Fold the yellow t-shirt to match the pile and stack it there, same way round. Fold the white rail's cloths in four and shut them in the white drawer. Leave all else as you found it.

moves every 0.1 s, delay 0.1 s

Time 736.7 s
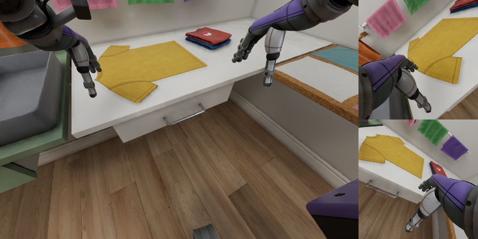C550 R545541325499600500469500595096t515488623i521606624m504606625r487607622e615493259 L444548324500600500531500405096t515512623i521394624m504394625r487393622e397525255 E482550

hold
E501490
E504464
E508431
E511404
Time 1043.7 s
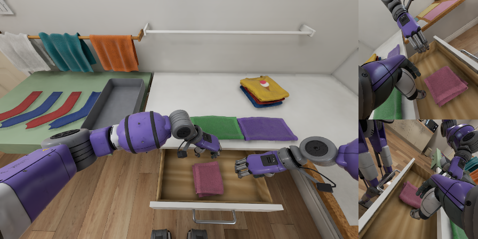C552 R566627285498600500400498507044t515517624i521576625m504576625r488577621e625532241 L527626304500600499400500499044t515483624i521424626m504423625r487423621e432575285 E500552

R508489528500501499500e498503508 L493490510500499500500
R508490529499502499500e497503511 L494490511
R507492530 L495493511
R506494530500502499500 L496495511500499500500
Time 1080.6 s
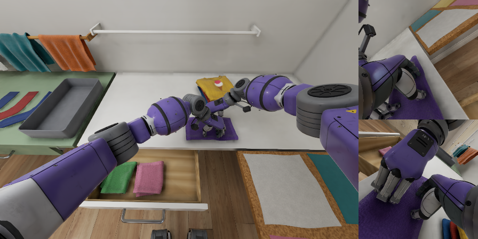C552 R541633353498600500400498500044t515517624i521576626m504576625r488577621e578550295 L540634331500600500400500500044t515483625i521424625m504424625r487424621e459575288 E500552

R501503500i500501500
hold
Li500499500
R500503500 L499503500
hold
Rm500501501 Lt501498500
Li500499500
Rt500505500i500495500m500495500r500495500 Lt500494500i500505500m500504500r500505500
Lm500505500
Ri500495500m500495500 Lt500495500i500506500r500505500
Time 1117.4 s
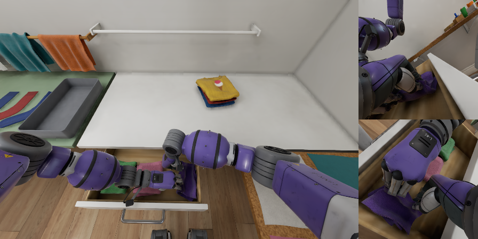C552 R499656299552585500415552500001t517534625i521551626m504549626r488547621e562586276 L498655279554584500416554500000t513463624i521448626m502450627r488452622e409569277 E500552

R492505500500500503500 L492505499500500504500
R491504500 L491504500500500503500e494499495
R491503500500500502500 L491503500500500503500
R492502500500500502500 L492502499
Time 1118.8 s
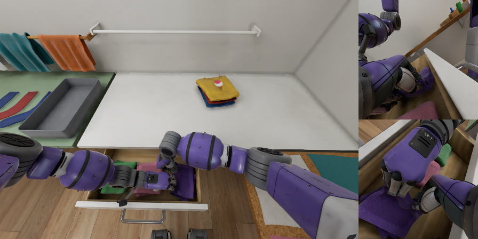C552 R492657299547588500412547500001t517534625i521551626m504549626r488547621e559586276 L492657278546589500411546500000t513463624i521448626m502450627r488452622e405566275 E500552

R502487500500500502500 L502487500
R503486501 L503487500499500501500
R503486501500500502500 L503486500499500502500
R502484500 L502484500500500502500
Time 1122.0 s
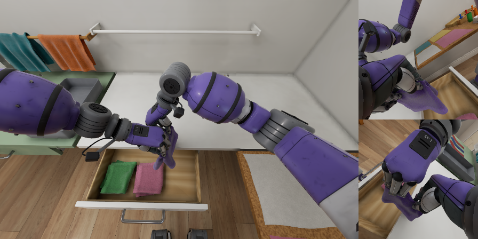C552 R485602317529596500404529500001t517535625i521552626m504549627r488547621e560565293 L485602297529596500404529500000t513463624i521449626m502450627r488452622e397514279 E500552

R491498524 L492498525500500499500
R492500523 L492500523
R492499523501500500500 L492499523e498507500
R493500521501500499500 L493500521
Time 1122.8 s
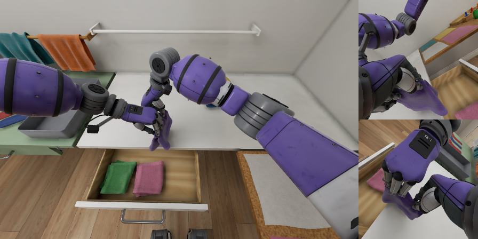C552 R479601336531595499405531500001t517535625i521551626m504549627r488547621e546558298 L479601315531595499405531499000t513463624i521449626m502450627r488452622e397520280 E500552

R495504516501500499500 L496504516501500499500e500514501
R496504515 L495504515e500514501
R496503515500500499500 L495504515500500499500
R496506513e485489503 L496506513
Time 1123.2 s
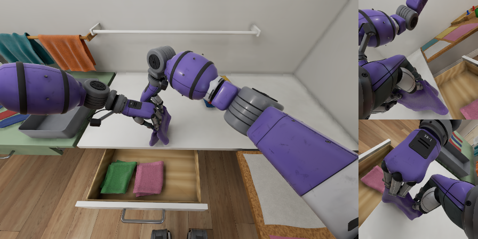C552 R477604343533594500406533500001t517535625i521551626m504549627r488547621e539555298 L476604323533594500406533500000t513463624i521448626m502450627r488452622e397526281 E500552

R495503513e486486503 L497503513
R497504512e486489501 L497504512
R497504510e485492501 L497504511500500499500
R498502508501500499500 L498503507
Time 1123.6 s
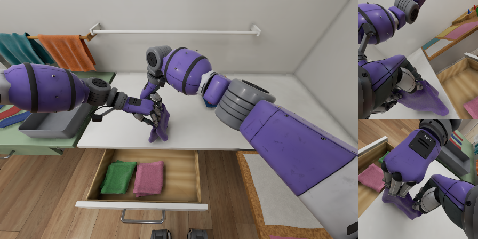C552 R476605348533594500406533500001t517535625i521551626m504549627r488547621e533550299 L475605328533594500406533500000t513463624i521448626m502450627r488453622e399528283 E500552

hold
hold
hold
hold
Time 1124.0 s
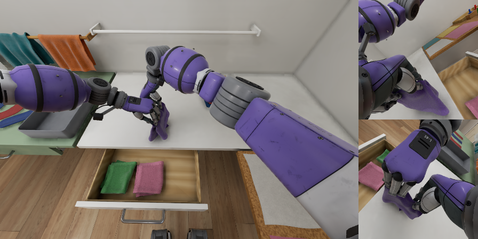C552 R475605350534594500406534500001t517535625i521551626m504549627r488547621e532549299 L475606329534594500406534500000t513463624i521448626m502450627r488452622e399529284 E500552

hold
hold
hold
hold
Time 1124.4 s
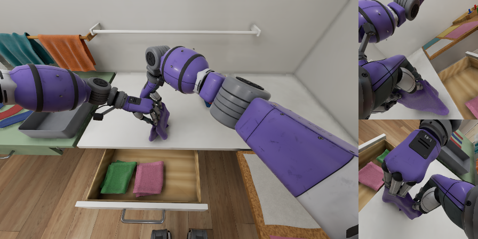C552 R475605350534594500406534500001t517535625i521551626m504549627r488547621e532549299 L475606329534594500406534500000t513463624i521448626m502450627r488452622e399529284 E500552

hold
hold
hold
hold
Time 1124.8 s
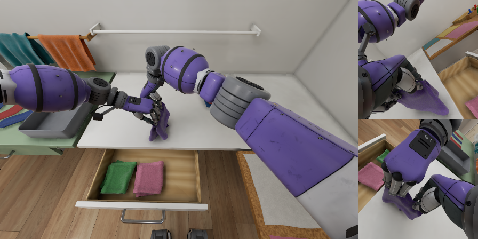C552 R475605350534594500406534500001t517535625i521551626m504549627r488547621e532549299 L475606329534594500406534500000t513463624i521448626m502450627r488452622e399529284 E500552

R500500500500500499500 L500500500500500498500
R500500500500500497500 L500500500500500496500
R500500500500500496500e492492500 L499500500500499495500
R500500500500500496500e492490501 L499500500500499495500
R501500500500500496500e492492501 L501500500500500494500
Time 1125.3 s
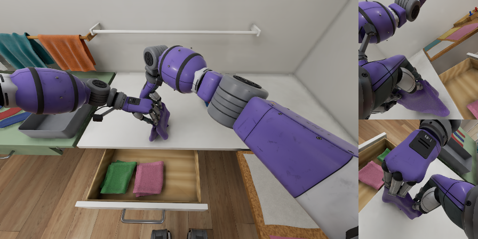C552 R476605350539592500408539500001t517535625i521551626m504549627r488547621e529547299 L475606329540592500408540499000t513463624i521448626m502450627r488452622e398532282 E500552

R502501500500500495500e491493500 L502501500500500493500
R502500500500500494500e489493499 L503501500500500493500
R503500500500500494500 L503501500500500492500
R504501500500500494500 L504501500500500492500
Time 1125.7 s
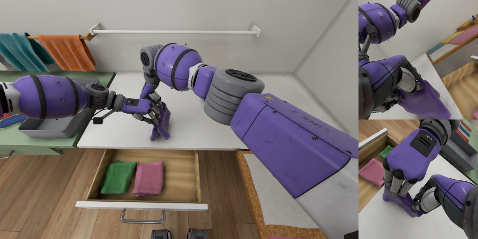C552 R477605349546589500411546500001t517534625i521551626m504549626r488547621e525544298 L477606329550587500413550500000t513463624i521448626m502450627r488453622e398537281 E500552

R506501500500500493500 L505500500500500491500
R507501500500500493500 L507501500500500491500
R509501500500500493500 L509502499500500491500
R514502500500500493500 L515502500500500491500
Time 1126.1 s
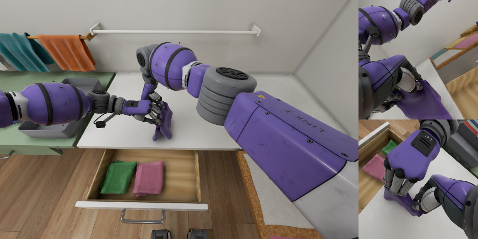C552 R480606350553585500415553500001t517534625i521551626m504549626r488547621e522543297 L479606329559581500419559500000t513463624i521448626m502450627r488452622e399543281 E500552

R520503500500500494500 L520503500500500492500
R523503500499500494500 L522504500500500493500
R523503500499500495500 L523503500500500494500
R521502500500500497500 L521502500
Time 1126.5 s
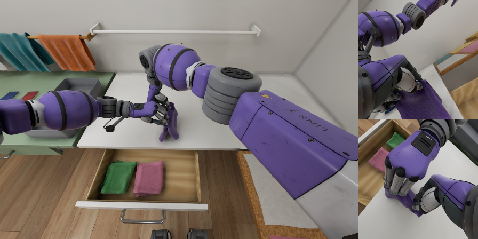C552 R488606350560580500420560500001t517534625i521551626m504549626r488547621e527544299 L488606329568574500426568500000t513463624i521448626m502449627r488453622e403549283 E500552

R521502500 L520502500
R520502500 L520502499
R519502500 L519502500
R518502500 L518502500
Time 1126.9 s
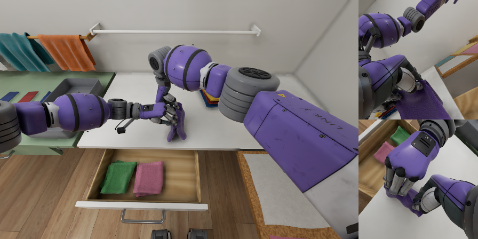C552 R498607350562579500421562500001t517534625i521551626m504549626r488547621e538545301 L498607329569572500428569500000t513463624i521448626m502449627r488453622e407551285 E500552

R518502500 L517502500
R516502500 L516502500
R515501500 L515501500
R514501500 L514501500
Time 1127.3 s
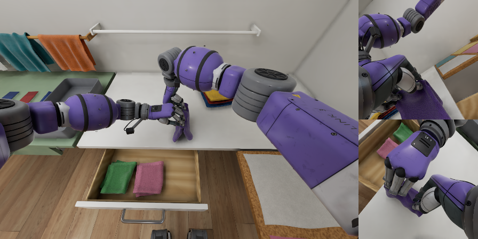C552 R505608350562579500421562500001t517534625i521551626m504549626r488547621e546546301 L505608329569573500427569500000t513463624i521448626m502449627r488453622e411553287 E500552

R513501500 L512501500
R511501500 L511502500
R509501500 L509501500501500499500
R506501500 L505500500
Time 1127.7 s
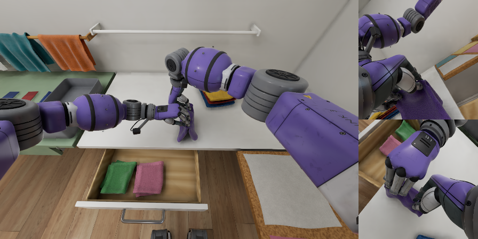C552 R509609350562579500421562500001t517534625i521551626m504549626r488547621e550546301 L509609329569572500428569500000t513463624i521448626m502449627r488453622e413554288 E500552

R502500500 L502500500
hold
hold
hold
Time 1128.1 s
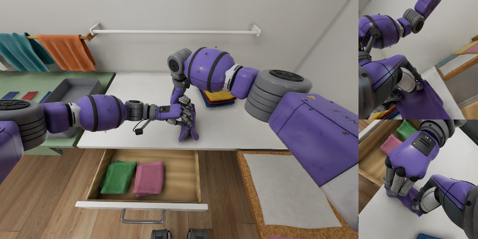C552 R510609350562579500421562500001t517534625i521551626m504549626r488547621e551546301 L510609329569572500428569500000t513463624i521448626m502449627r488453622e414555289 E500552

hold
hold
hold
hold
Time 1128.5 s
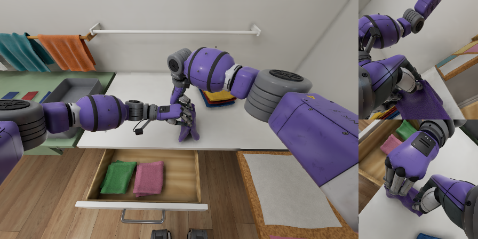C552 R510609350562579500421562500001t517534625i521551626m504549626r488547621e551546301 L510609329569572500428569500000t513463624i521448626m502449627r488453622e414555289 E500552

hold
hold
hold
hold
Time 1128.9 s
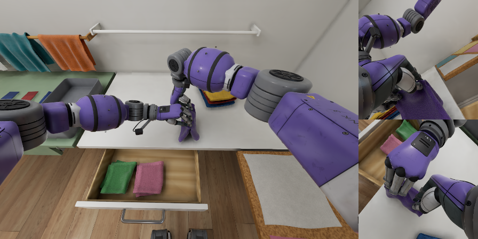C552 R510609350562579500421562500001t517534625i521551626m504549626r488547621e551546301 L510609329569572500428569500000t513463624i521448626m502449627r488453622e414555289 E500552

hold
R501501500500500498500 L501501500500500498500
R502501500500500497500 L502501500500500497500
R503502500500500496500 L503502500499500496500
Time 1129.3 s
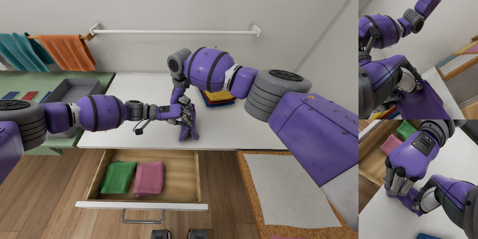C552 R510609349563578500422563500001t517534625i521551626m504549626r488547621e550546301 L510609329571571500429571500000t513463624i521448626m502449627r488453622e414556288 E500552

R505502500500500495500 L504503500500500496500
R505504500500500495500 L505504500500500495500
R505504500500500495500 L505504500500499495500e507509500
R505505500500500494500 L506505500500499494500
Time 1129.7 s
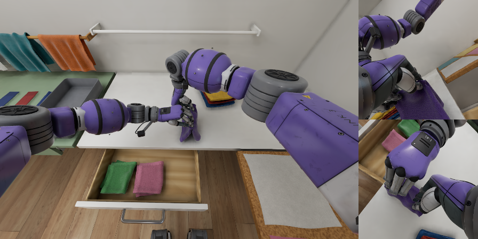C552 R513610350568574500426568500001t517534625i521551626m504548626r488547621e548547301 L512610329575566500434575500000t513463624i521448626m502449627r488453622e417560288 E500552

R506505500500500494500 L507506500500500494500
R508507500500500494500 L507507499500500494500
R509507500500500495500 L509507500500500495500
R511509500 L511509500500500497500
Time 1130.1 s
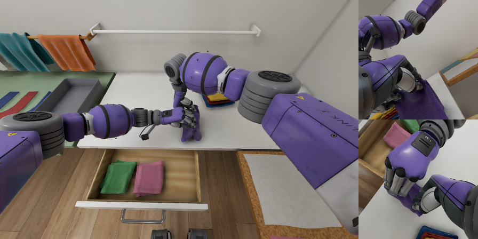C552 R516613350574567500433574500001t517534625i521551626m504548626r488547621e546547301 L516613329581559500441581500000t513462624i521448626m502449627r488453622e421565287 E500552

R512510500500499498500 L512510500
R509510500500499500500 L508509500500500501500
R503508499500500502500 L503508500500500503500
R498505500500501504500 L498506500500500506500
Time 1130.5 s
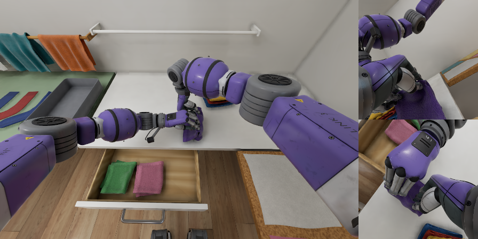C552 R520616350574567500433574499001t517534625i521551626m504548626r488547621e549549301 L519616329581559500441581500000t513462624i521448626m502449627r488453622e425567288 E500552

R495504500500500505500 L496504500500500507500
R494504500500500506500 L494503500500500508500
R493504500500500506500 L493504500500500508500
R493504500500500506500 L492504500500500509500
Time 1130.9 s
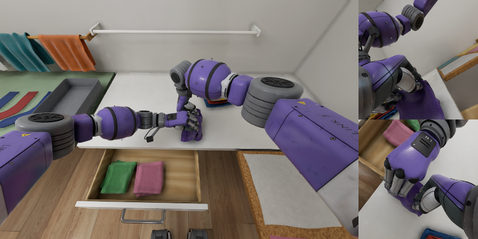C552 R517619350568573500427568500001t517534625i521551626m504548626r488547621e550551300 L517619329573569500431573500000t513463624i521448626m502449627r488453622e423563289 E500552

R492504500500500506500 L492503500500500509500
R493504500500500507500 L493503500500500509500
R495504500501500507500 L495504500500500508500
R496504500501500507500 L496503500500500509500
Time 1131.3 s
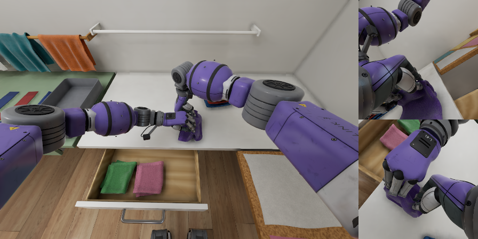C552 R514620350562579500421562500001t517534625i521551626m504549626r488547621e552552300 L514620329565576500424565500000t513463624i521448626m502449627r488453622e421558291 E500552

R497504500500500508500 L496504500500500509500
R496504500500500508500 L496503500500500509500
R497504500500500508500 L497504500500500509500
R498504500500500508500 L498504500500500509500
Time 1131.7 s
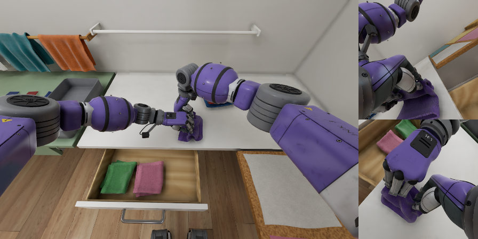C552 R512622350551586500414551500001t517534625i521551626m504549626r488547621e556554299 L512622329553585500415553500000t513463624i521448626m502450627r488453622e420553293 E500552

R498504500500500509500 L498504500500500509500
R497504500500500508500 L498504500499500509500
R498504501500500508500 L497504500500500509500
R498504500500500508500 L498504500500500509500
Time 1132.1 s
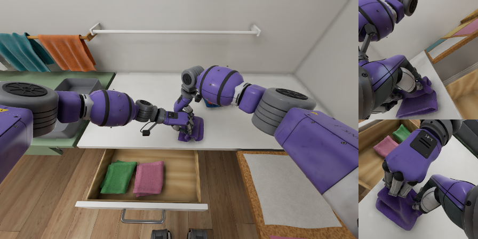C552 R510624350542591500409542500001t517535625i521551626m504549627r488547621e559556297 L510624329543590500410543499000t513463624i521448626m502450627r488453622e422547296 E500552

R499504500500500507500 L499503499500500508500
R500504500500500507500 L500504500500500508500
R500504500500500508500 L499504500500500508500
R500504500500500508500 L499504500500501508500
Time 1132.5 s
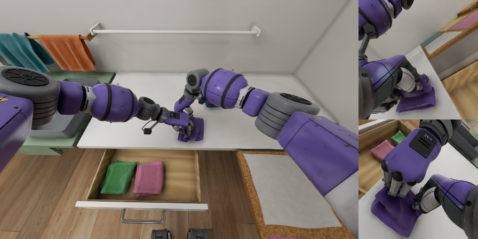C552 R510626350532595500405532500001t517535625i521552626m504549627r488547621e562559296 L510626329532595500405532499000t513463624i521448626m502450627r488453622e426541298 E500552

R500504500500500508500 L499504500500500508500
R500505500500500507500 L500505500500500508500
R501505500500501507500 L500505500500500508500
R501504501500500507500 L500504500500500507500
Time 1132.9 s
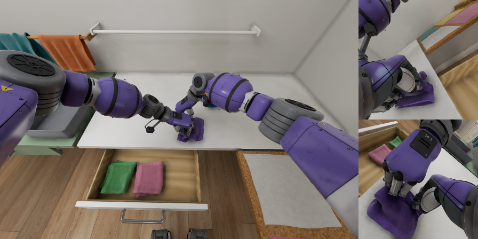C552 R509628350521598500402521500000t517535625i521552626m504550627r488547621e565562294 L509628329521598500402521500000t513463624i521448626m502450627r488453622e431536301 E500552

R501504500500500507500 L500504500500500507500
R500504500500500506500 L500505500499500507500
R500504500500500506500t504540479 L500505500499500506500
R501505500500500505500 L500505499500500506500
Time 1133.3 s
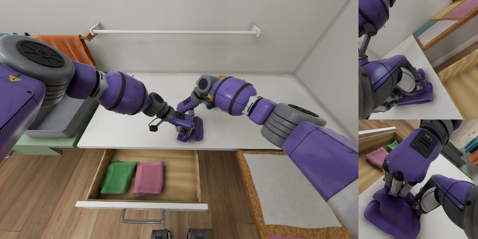C552 R509629350511599500401511500000t517536625i521552626m504550627r488547621e566564293 L509629329511599500401511500000t513463624i521449626m502450627r488453621e437532303 E500552

R501505500500500505500 L499506499500500506500
R501505501500500505500 L499506499500500505500
R501505500500500505500 L499506500499500505500
R501505500500500504500 L499507500499500505500e508500501
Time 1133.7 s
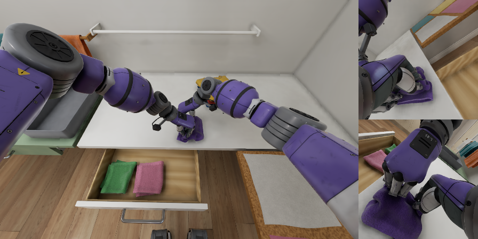C552 R509630350504600500400504500000t517536624i521552626m504550627r488547621e567566291 L509630329504600501400504500000t513463624i521449626m502450627r488453621e442529304 E500552

R501506500500500504500 L500507499499500504500
hold
L498506499
hold
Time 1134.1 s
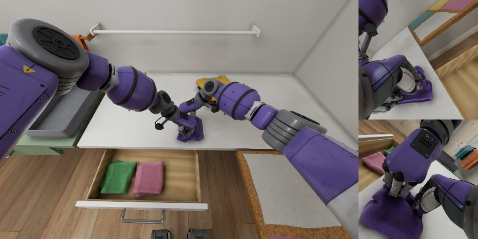C552 R509631350499600500400499500000t517536624i521553626m504550627r488547621e568567291 L509630330500600501400500499000t513463624i521449626m502450627r488454621e443528304 E500552

hold
R501501500 L499503499
R501498500 L499500499
R501496500 L500497499
R502493500 L501494499e498496500
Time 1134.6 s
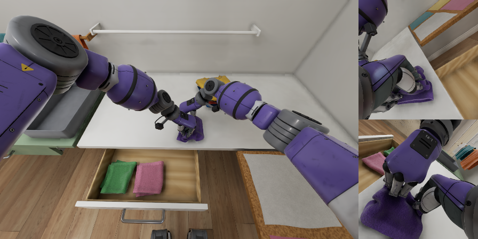C552 R509629349500600500400500500000t517536624i521553626m504550627r488547621e569566290 L509628329500600500400500500000t513463624i521449626m502450627r488454621e444527303 E500552

R503492501 L502493499e498496500
R503492501 L503493499500500501500e500496500
R504492500500500502500 L505493500500500502500
R507494500500500503500 L508494500500500503500
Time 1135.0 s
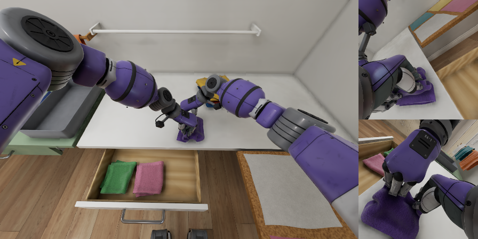C552 R511625349498600500400498500000t517536624i521552626m504550627r488547621e572565290 L511625329498600500400498499000t513463624i521449626m502450627r488453621e444525303 E500552

R511496500500500504500 L511495500500500504500
R513495500500500505500 L513496500500500505500
R515496500500500505500 L515497500500500505500e521494500
R516498500500500505500 L516497499500500505500e519498500
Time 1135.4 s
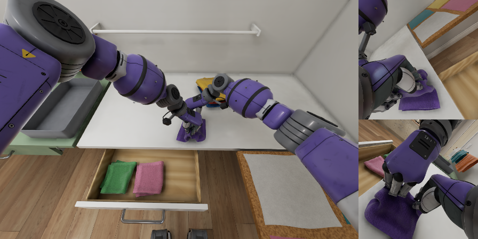C552 R516624350492600500400492500000t517536624i521553626m504550627r488547621e576565288 L516624329491600500400491500000t513463624i521449626m502450627r488453621e452521304 E500552

R515500500500500505500 L516499500500500505500e521498499
R515501500500500505500 L515500500500500504500
R515502500500500504500 L515501500500500504500
R515502500500500504500 L514502500500500505500
